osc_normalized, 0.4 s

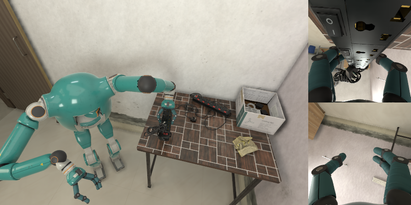R 578 -113 106, 77 36 -53, -59 72 -38, 66, tips 0 -42 146, 12 41 147, -12 41 147. L 390 433 114, 51 -42 -75, 64 77 0, 62, tips 0 40 145, 12 -39 147, -12 -39 146. Camera 977 -9 972, -63 37 -68, 51 86 0

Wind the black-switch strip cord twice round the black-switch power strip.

[0.000, 0.000, 0.000, 0.000, 0.000, 0.000, -0.05, 0.000, 0.000, 0.000, 0.000, 0.000, 0.000, 0.000, 0.000, 0.000, 0.109, 0.137, -0.356, 0.012, 0.018, -0.005, 0.26, 0.000, 0.000, 0.000, 0.000, 0.000, 0.000, 0.000, 0.000, 0.000]
